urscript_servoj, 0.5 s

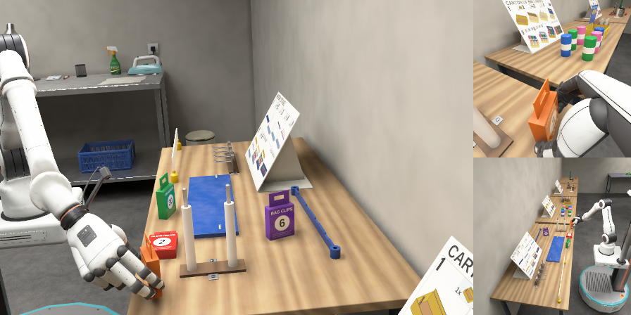R joints 63 21 117 97 25 -79, 471 -498 51, 57 17 -80, 28 -96 0, 71, tips 22 19 176, 34 111 178, 9 111 178, -15 61 79, -31 60 72. Torso joints 403. Base. Camera 608 -1439 616, 8 95 -31, 99 -10 -5
servoj([1.1043, 0.3713, 2.0448, 1.6959, 0.4401, -1.3740])
rq_move(123)
set_thumb([0.022, 0.019, 0.176])
set_index([0.034, 0.111, 0.178])
set_middle([0.009, 0.111, 0.178])
set_ring([-0.015, 0.061, 0.079])
set_little([-0.031, 0.060, 0.072])
set_torso([0.403])
set_base([0.000, 0.000, 0.0000])

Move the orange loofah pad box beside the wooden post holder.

servoj([1.0979, 0.3791, 2.0510, 1.7435, 0.4374, -1.4223])
rq_move(151)
set_thumb([0.022, 0.029, 0.176])
set_index([0.033, 0.106, 0.178])
set_middle([0.009, 0.106, 0.177])
set_little([-0.030, 0.059, 0.073])
set_base([0.000, 0.000, 0.0001])
